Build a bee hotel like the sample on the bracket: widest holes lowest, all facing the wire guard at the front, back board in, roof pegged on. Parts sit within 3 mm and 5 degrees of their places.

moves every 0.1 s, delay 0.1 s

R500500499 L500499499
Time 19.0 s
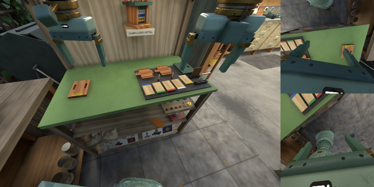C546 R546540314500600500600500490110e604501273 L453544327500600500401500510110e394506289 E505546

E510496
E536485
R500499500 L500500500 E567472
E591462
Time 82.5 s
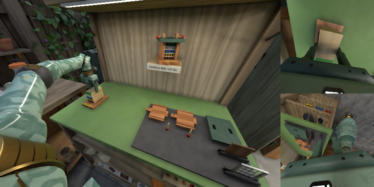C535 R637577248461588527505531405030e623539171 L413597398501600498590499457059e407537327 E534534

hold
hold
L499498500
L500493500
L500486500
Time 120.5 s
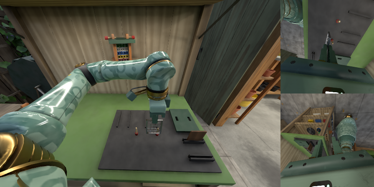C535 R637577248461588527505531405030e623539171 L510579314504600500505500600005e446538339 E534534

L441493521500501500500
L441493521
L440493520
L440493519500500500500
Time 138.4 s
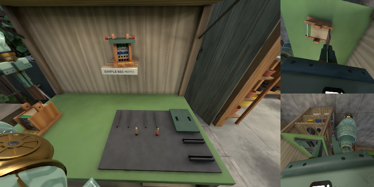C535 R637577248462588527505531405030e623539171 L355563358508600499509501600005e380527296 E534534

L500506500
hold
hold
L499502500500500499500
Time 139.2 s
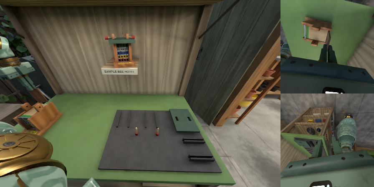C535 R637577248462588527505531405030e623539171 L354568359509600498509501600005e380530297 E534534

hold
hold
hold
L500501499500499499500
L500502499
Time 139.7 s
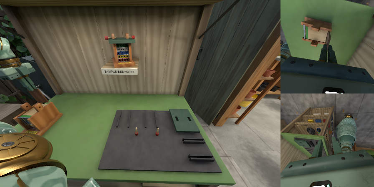C535 R637577248462588527505531405030e623539171 L354569360509600499509501600005e379530297 E534534

L500502500
L500502500
hold
hold
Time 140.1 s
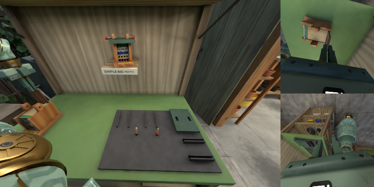C535 R637577248462588527505531405030e623539171 L354570360510600499508501600005e379531297 E534534

hold
L499500500
L498500500
L499501500500501502500
L501502499
L502502499501500502500
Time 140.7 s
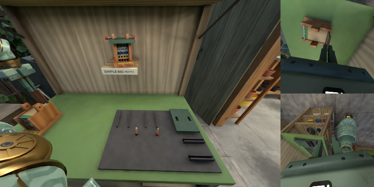C535 R637577248462588527505531405030e623539171 L354570360508600498509501600005e379531297 E534534

L501502499501500502500
hold
hold
L500500500
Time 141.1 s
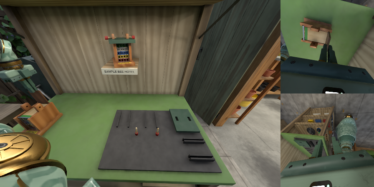C535 R637577248462588527505531405030e623539171 L354571359506600499509500600005e378531294 E534534

hold
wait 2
L501501500500500501500
L503502500500499503500
L503504500500499504500
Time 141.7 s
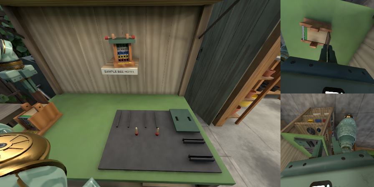C535 R637577248462588527505531405030e623539171 L354572359505600499509500600005e378531294 E534534

L503505500500500503500
L501509500500500502500
L501514499
L500516499
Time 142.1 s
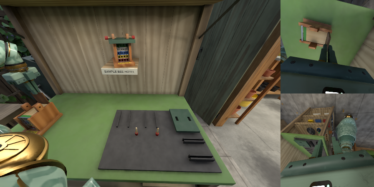C535 R637577248461588527505531405030e623539171 L355575360500600499508501600005e377532292 E534534

L500517499
L501518500
L500519500
L500520499
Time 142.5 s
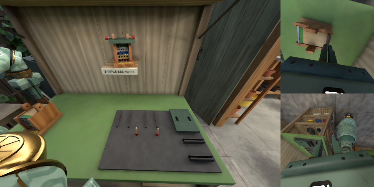C535 R637577248461588527505531405030e623539171 L356583359500600499508501600005e376535291 E534534

L500520499
L500516500
L500512500
L500507500
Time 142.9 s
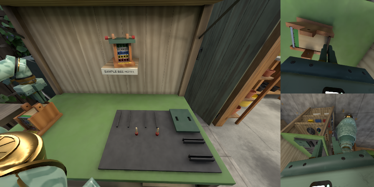C535 R637577248461588527505531405030e623539171 L356591359501600499508501600005e376537290 E534534

hold
hold
hold
L500499499500500500540
L500499499500500500540
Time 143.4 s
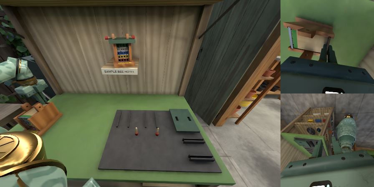C535 R637577248462588527505531405030e623539171 L356592359501600499508501600005e375537290 E534534

L500499500500500500540
L499500500500500500523
hold
hold
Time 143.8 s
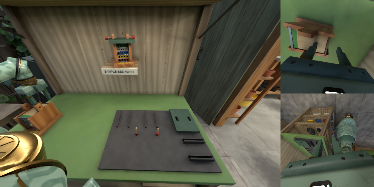C535 R637577248462588527505531405030e623539171 L356592359500600499508501600063e375537290 E534534

L500496500
L500489500e500502500
L501480499e500498499
L503469498
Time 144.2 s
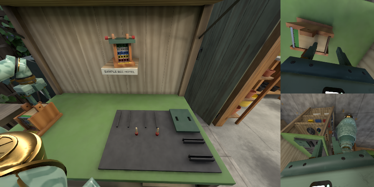C535 R637577248462588527505531405030e623539171 L356589359501600499508501600063e375538290 E534534

L510470496500502500500
L523479494500505500500
L536492491500508500500
L548501487500510499500
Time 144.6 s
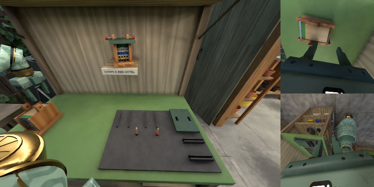C535 R637578249462588527505531405030e623539171 L362579357500600499513501599063e375534288 E534534

L557506484500512499500e494506483
L561508483500513499500e496507489
L561509484499513499500e498507495
L562509483499513499500e499507500
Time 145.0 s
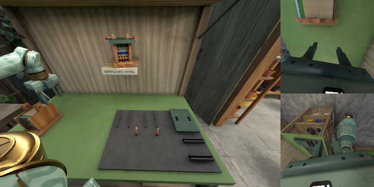C535 R637577248462588527505531405030e623539171 L386581351499600500530500595063e372535281 E534534

L562508483500513499500e501507506
L562508483500513498500e502506509
L562509483499513498500e504507516
L563508483499513499500e507508524
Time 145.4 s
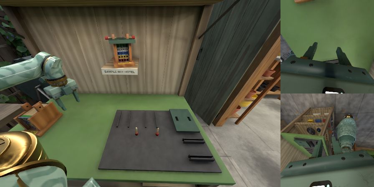C535 R637577248462588527505531405030e623539171 L412585344500600500547500588063e373538282 E534534

L563508484499513499500
L562508484500513499500
L562508484500513499500
L563508483499513499500
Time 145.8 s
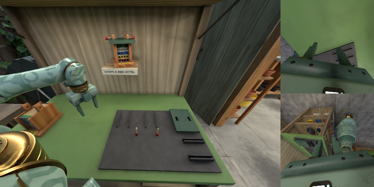C535 R637578249462588527505531405030e623539171 L437589337499600500563500578063e377541294 E534534

L563508484499513499500
L563508485500513499500
L563508488500513499500
L564508491500514499500
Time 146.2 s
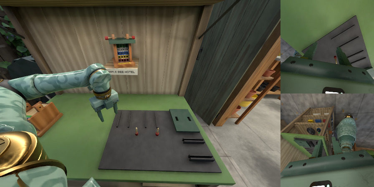C535 R637578249462588527506531405030e623539171 L464592330500600500577501564063e391544314 E534534

L564508493499514499500e559509541
L564509494500513499500e562506535
L563508497500513499500
L563509500500513500500
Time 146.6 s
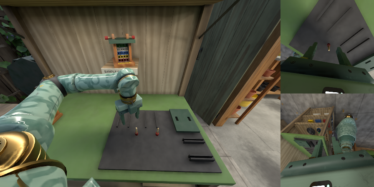C535 R637577248462588527506531405030e623539171 L490596328500600499588501548063e415548332 E534534

L563509505500513500500
L563509510501513499500
L562509514501513498500
L561509516501513499500
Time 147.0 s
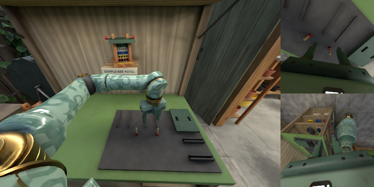C535 R637577248462588527506531405030e623539171 L516599330499600499595501531063e442550339 E534534

L560509517501513499500
L560509518501513499500
L559508518501513499500
L558508518501513499500
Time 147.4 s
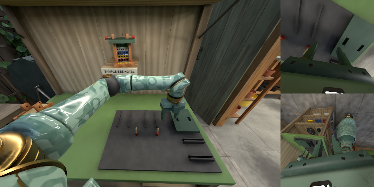C535 R637577248462588527506531405030e623539171 L542604338499600498599501512063e467549337 E534534

L550507516501511499500
L539505513502508498500
L525506508502505498500
L512509504
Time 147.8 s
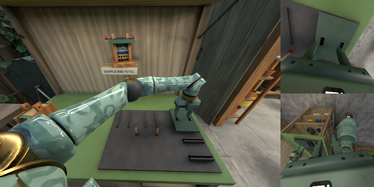C535 R637577248462588527505531405030e622539171 L561607343499600498600501498063e489549327 E534534

L505508502501501499500
hold
L500500500
hold
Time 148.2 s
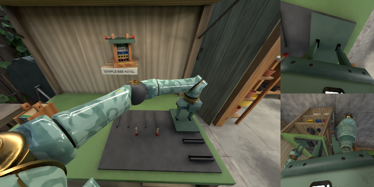C535 R637577248461588527505531405030e622539171 L563609344500600499600500497063e494550324 E534534

hold
L501504500500500501500
L502508500
L501511499500501501500
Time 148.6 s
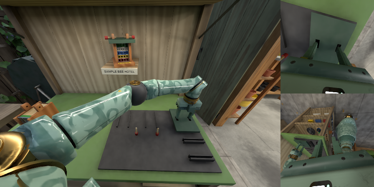C535 R637577248462588527505531405030e623539171 L563611344499600499600501497063e494550323 E534534

L500511499
L499507500
L499502500
hold
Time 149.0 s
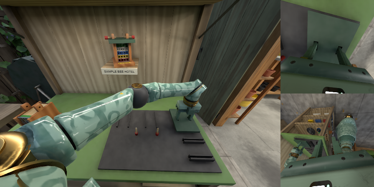C535 R637577248461588527505531405030e623539171 L563614344499600499600501496063e496553322 E534534

hold
L500499500500500500460
L500499500500500500460
L500499500500500500490
L499499499500500500490
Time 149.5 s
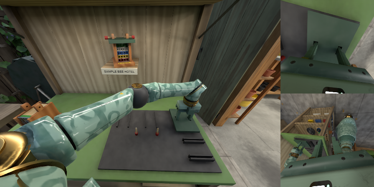C535 R637577248461588527505531405030e623539171 L563614344499600499600501496060e496553322 E534534

L499498499500500500490
L499494500
L500488500
L500484498
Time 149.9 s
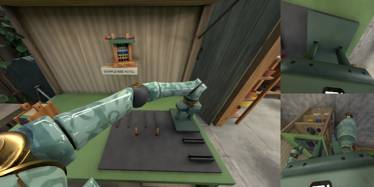C535 R637577248461588527505531405030e623539171 L563613344499600499600501496060e495552322 E534534

L500482494
L499484485
L499486475
L499484463
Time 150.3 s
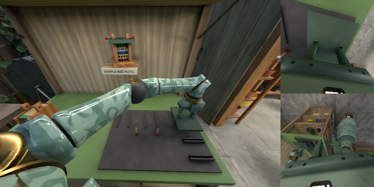C535 R637577248461588527505531405030e623539171 L563606340499600499600501496060e494548324 E534534

L499481453
L499479447
L499479446
L499481451e505496496
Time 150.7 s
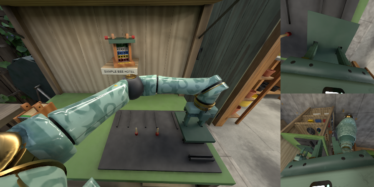C535 R637577248461588527505531405030e623539171 L563598320499600500600501496060e491545326 E534534

L499484458
L499488470
L500492481
L500496491
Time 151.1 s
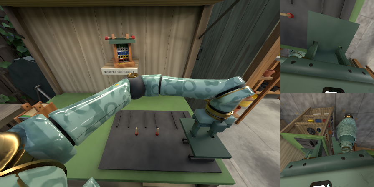C535 R637578249461588527505531405030e623539171 L562593305499600500600501496060e493543324 E534534

hold
hold
hold
B499503507
B497508519
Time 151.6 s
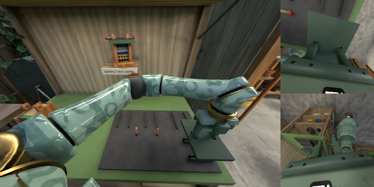C535 R637578249461588527505531405030e622539171 L563592304499600499600501496060e494543324 E534534

B495515533
B493520546
B491525557
B489529566
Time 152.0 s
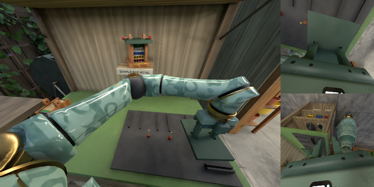C535 R637577249461588527505531405030e623539167 L563592304498600499600501496060e498543323 E534534

B488531572
B487532575
B487533576
B487532573
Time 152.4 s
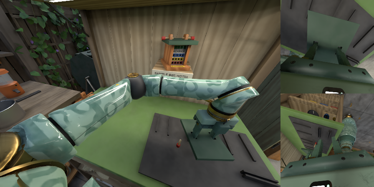C535 R637577248461588527506531405030e623539166 L563592304499600499600501496060e499543323 E534534

B488529568
B490526559
B493522549
B495516537
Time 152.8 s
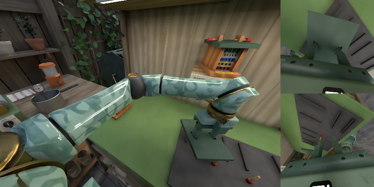C535 R637577248462588527506531405030e623539168 L563592304499600499600501496060e498543323 E534534

B496510523
hold
hold
hold
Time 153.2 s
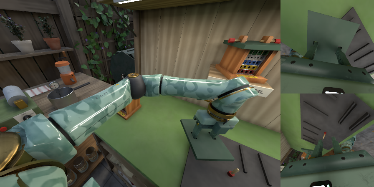C535 R637577248462588527506531405030e623539171 L563592304499600499600501496060e494543324 E534534

hold
hold
hold
hold
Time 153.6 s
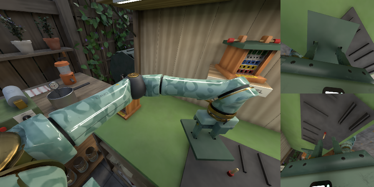C535 R637577248462588527505531405030e623539171 L563592304499600499600501496060e494543324 E534534

hold
hold
L494498501500501500500
R499499500 L486497503500502500500
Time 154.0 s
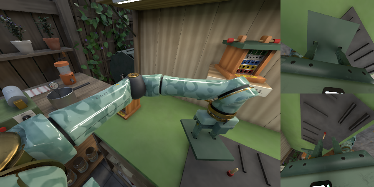C535 R637577248461588527505531405030e623539171 L562592304499600499600501496060e494543324 E534534

R495499503500504502500 L475495508500504500500
R489499508500508505500 L464492513500506500500
R480500516499515509500 L456490521499508500500
R471500523498522514500 L453489529499509500500
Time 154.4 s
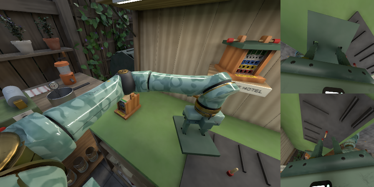C535 R634577251459586530496531405030e622539171 L551590308499600500599501489060e485542330 E534534

R464500529497527519500 L453488535500509501500
R459500532497529522500 L455487538500509501500
R458500534496528523500 L456487539500509501500
R457500534496527524500 L457487540500509500500
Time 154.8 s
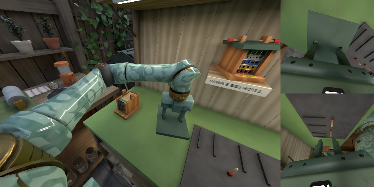C535 R619578264451576543453519414030e623541171 L532585323499600499597501475060e464538337 E534534

R457499534495525525500 L457488541500509500500
R458499534495523525500e503503511 L457488542500509500500
R458500534495521525500e503502513 L458487541500509500500
R458500534495519525500 L458487541501509500500
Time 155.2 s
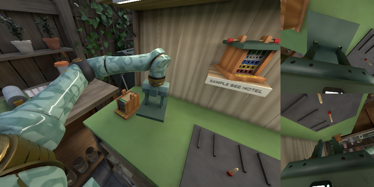C535 R601578278444561556424490435030e624543174 L514581341500600499593500463060e444534338 E534534

R458500533494518524500 L458487541501510500500
R458500533494516524500 L457488541501510501500
R459500533495514523500 L457488541500509501500
R459500533495513523500 L458488540500508500500
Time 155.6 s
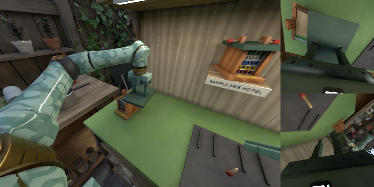C535 R584579293440546565421456457030e626546183 L496576358499600499586500450060e430531336 E534534

R458500532494512523500e501505535 L463488536501508500500
R459500532495510522500 L468491530501507500500
R459500533495509520500 L478500522501505501500
R459501533495508520500 L487509513
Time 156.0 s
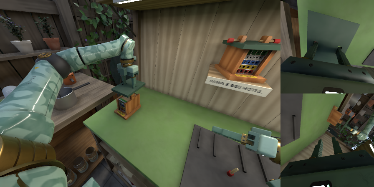C535 R566579307437532571434429474030e626549198 L482572372500600499580499441060e423528333 E534534

R459501532495507519500 L494513506500501500500
R459501532496507518500 L498512502
R459501532496506517500 L500507500
R459502532496505516500 L500502499501500500500
